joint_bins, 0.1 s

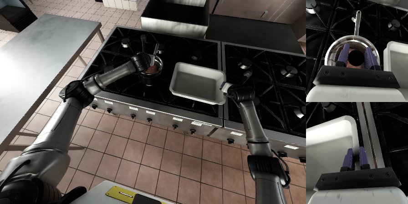R joints 41 37 -35 81 -148 52 30, 706 -343 136, 77 5 -64, -3 -99 -10, 16. L joints 63 31 -64 89 -160 65 58, 716 172 236, 84 1 -54, 1 -100 0, 40. Torso joints 486. Base. Camera 218 16 697, 40 11 -91, 26 -97 0

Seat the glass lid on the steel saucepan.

128 128 128 128 128 128 128 35 127 128 128 127 127 127 128 82 128 128 128 128
